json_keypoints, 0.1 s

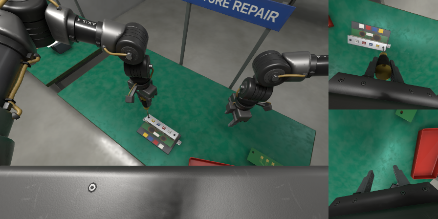R 399 -298 962, 0 0 -100, -100 0 0, 55. L 460 85 1009, 0 0 -100, 59 81 0, 33. Base. Head 0 60. Camera 116 0 1532, 50 0 -87, 0 -100 0
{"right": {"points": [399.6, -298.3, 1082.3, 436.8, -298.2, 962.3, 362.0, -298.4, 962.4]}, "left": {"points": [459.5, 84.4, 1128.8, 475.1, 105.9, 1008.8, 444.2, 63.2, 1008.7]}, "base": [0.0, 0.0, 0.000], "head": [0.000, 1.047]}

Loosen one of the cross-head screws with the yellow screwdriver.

{"right": {"points": [400.2, -298.0, 1082.7, 437.4, -298.0, 962.6, 362.6, -298.1, 962.8]}, "left": {"points": [459.7, 85.2, 1130.6, 466.0, 93.3, 1010.6, 453.7, 77.5, 1010.6]}, "base": [-0.3, 0.0, 0.000]}
